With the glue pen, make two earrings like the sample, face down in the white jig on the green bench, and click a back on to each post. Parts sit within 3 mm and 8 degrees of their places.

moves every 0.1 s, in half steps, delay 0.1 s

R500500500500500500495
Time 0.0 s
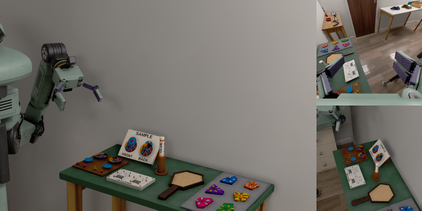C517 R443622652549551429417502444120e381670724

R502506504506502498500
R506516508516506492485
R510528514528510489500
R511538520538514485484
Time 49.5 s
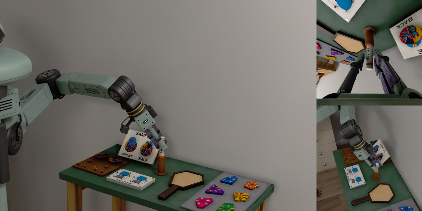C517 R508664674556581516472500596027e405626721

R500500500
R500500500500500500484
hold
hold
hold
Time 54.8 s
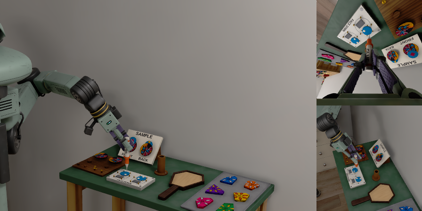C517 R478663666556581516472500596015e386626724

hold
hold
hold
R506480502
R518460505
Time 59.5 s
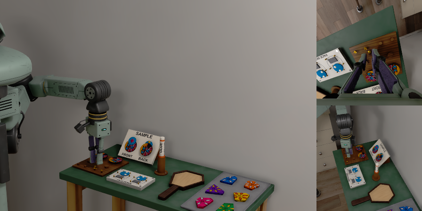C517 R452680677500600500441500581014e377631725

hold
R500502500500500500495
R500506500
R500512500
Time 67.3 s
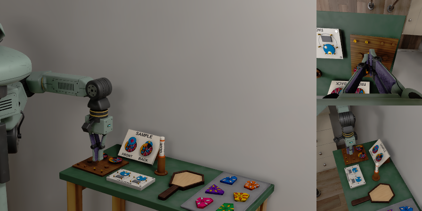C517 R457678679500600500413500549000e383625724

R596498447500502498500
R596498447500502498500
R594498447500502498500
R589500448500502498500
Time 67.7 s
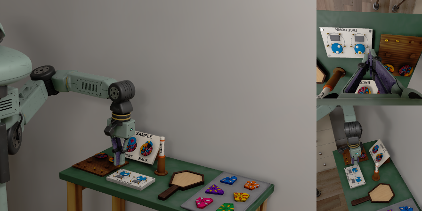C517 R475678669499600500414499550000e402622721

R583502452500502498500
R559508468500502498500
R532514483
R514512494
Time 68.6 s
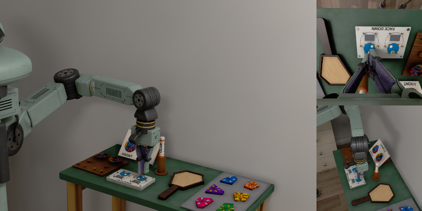C517 R494680658500600500414500552000e422623713

R500510500
R500510500
R500510500
hold
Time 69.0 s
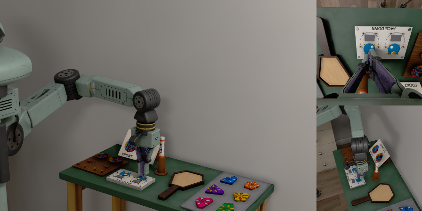C517 R494682658500600500414500552000e422624713

hold
hold
R500500500500502500510
R500500500500502500503
hold
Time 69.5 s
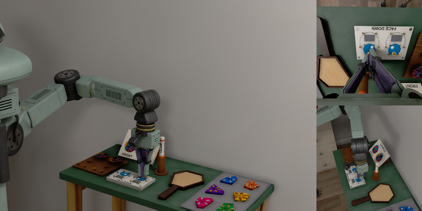C517 R494682658500600500415500552000e422624713

R500498500
hold
hold
hold
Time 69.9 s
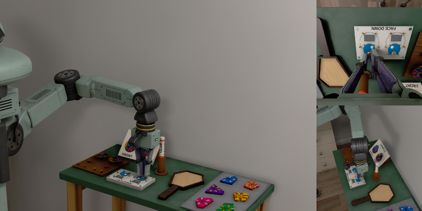C517 R494682658500600500415500553008e422624713

hold
R492486508500494500505
R481472519500488500510
R463476539500478500500
R448492555500470500513
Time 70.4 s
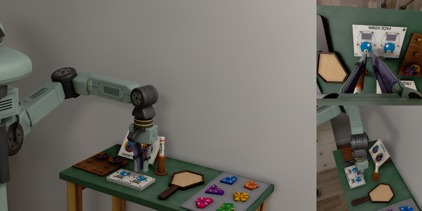C517 R491678661500600500412500547016e419622714

R442500562498464500500
R440500562500464500511
R438500564500462500500
R440498564500462500511
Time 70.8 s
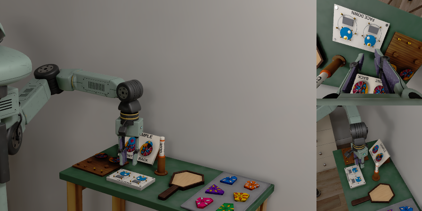C517 R476678676501600500402501519033e398621721

R440498564500464502500
R440500562500464502512
R440500562500464502500
R440500564500464502511
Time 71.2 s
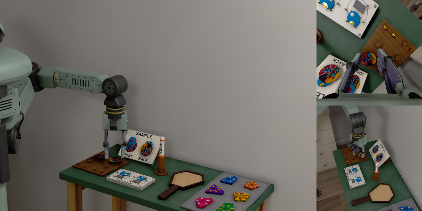C517 R465678688501600500400501494046e383620723

R446500559500466500500
R453504553500468500506
R469512533500474502500
R486518514502482502500
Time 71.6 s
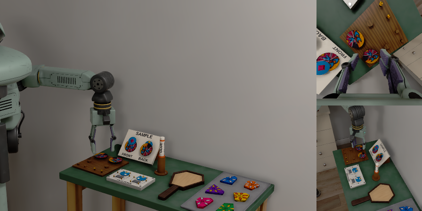C517 R453678700501600499405500470057e366621722

R498514504
hold
R500500500
hold
hold
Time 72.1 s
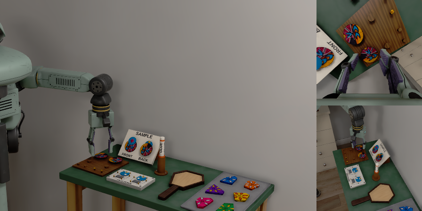C517 R453680701500600500406500465057e365621722

R500506500
R500512500
R500514500
R500510500
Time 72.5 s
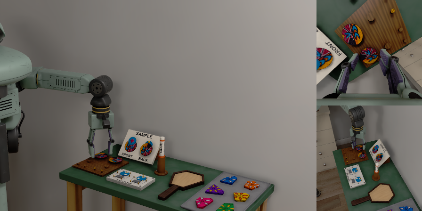C517 R453682701500600500406500465057e365622722

R500506500
hold
hold
R500500500498500500490
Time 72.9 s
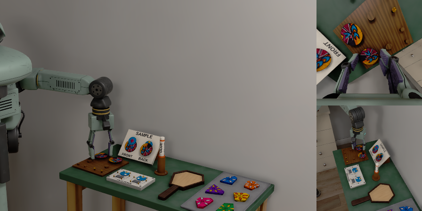C517 R453683701500600500406500465057e365622722

hold
hold
hold
hold
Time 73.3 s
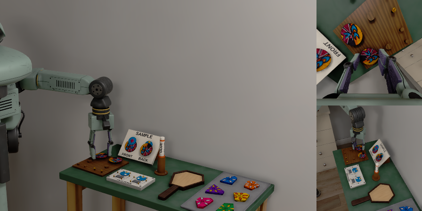C517 R453683701500600499406500465049e365623722

hold
R502480494
R509464482
R523470455502498500500
R538488427
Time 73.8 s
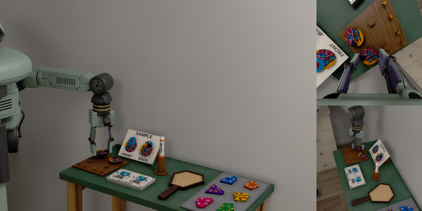C517 R454678698500600500407500464049e366621722

R547496411500498500500
R547498407500496500500e586494498
R547498407e594510499
R547498409498498500500e592504493
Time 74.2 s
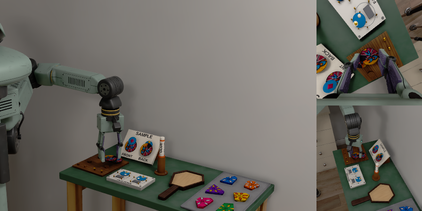C517 R464677679500600501407500462049e382617721

R544500413498498500500e589490482
R538502423500498498500e577488478
R528510445500498498500
R515520474
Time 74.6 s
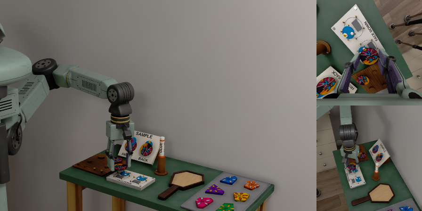C517 R473678661500600501408500461049e401616718

R506516490
hold
hold
hold
R500504502
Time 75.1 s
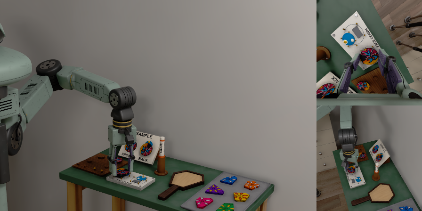C517 R474680659500600500408500461049e405616717

R500508502
R500510500
R500508500
R500506500
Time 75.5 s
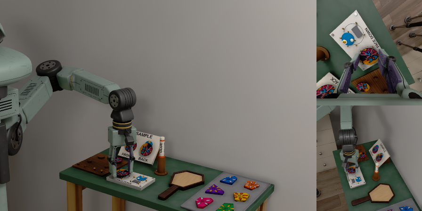C517 R474682659500600500408500461049e405617718

R500502500500500500504
hold
hold
hold
